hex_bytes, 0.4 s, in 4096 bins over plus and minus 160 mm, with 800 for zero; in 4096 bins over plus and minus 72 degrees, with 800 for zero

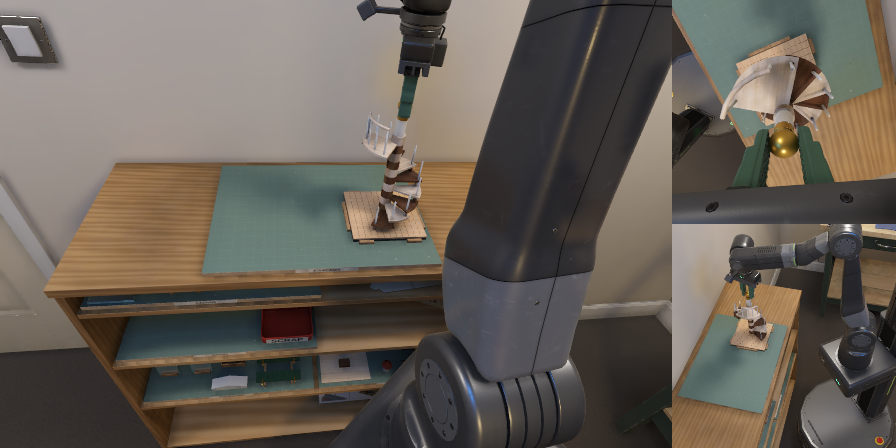R 143 278 626, 1 100 0, 18 0 98, 25. Base. Camera 1409, 5 67 74, 100 -7 0

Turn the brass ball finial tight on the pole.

800800800800800800A52800800800
